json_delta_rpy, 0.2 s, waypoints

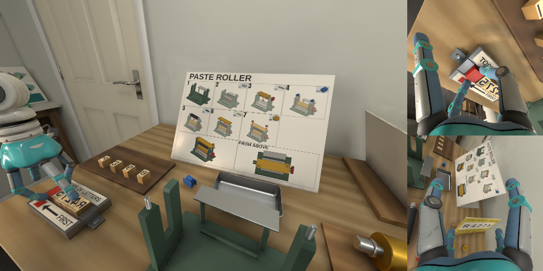R 419 -254 310, 48 74 -47, 83 -56 -5, 126, tips 0 -73 123, 72 0 123, 0 72 123, -72 0 123. L 284 439 37, -2 -12 -99, 100 -9 -1, 27, tips 0 20 124, 91 0 113, 0 -20 124, -88 0 115. Camera 162 32 294, 84 31 -44, 35 -94 0

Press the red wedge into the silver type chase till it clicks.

{"right": {"position": {"x": 0.1, "y": -0.1, "z": -0.2}}, "left": {"position": {"x": -0.5, "y": -0.3, "z": 6.8}, "grip": 0.27, "thumb": {"thumb_x": 0.0, "thumb_y": 4.0, "thumb_z": 0.0}, "index": {"index_x": -0.5, "index_y": 0.0, "index_z": 0.7}, "middle": {"middle_x": 0.0, "middle_y": -5.0, "middle_z": 0.0}, "ring": {"ring_x": 0.1, "ring_y": 0.0, "ring_z": 0.1}}}
